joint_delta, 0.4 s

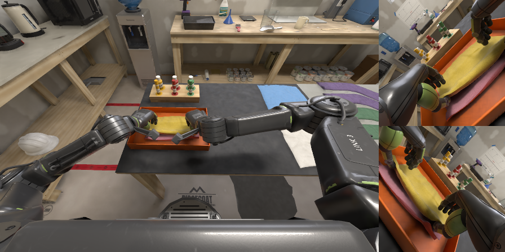R joints 82 29 -98 126 -152 79 -97, 434 -11 45, 21 1 -98, 91 36 20, 32, tips 15 23 124, 21 70 126, 4 70 125, -12 71 121, -27 73 109. L joints 35 51 -46 134 25 -79 49, 443 168 43, 22 0 -98, -95 23 -21, 32, tips 15 -23 124, 21 -70 126, 4 -70 125, -13 -70 122, -28 -72 109. Torso joints 354. Base. Head 0 52. Camera 97 1 495, 61 0 -79, 0 -100 0

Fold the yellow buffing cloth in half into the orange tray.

R506500506503515503497500t500500500i500500500m500500500r500500500l500500500 L506500504504511491499499t500500500i500499500m500500500r500500500l500500500 B500500500 E500500
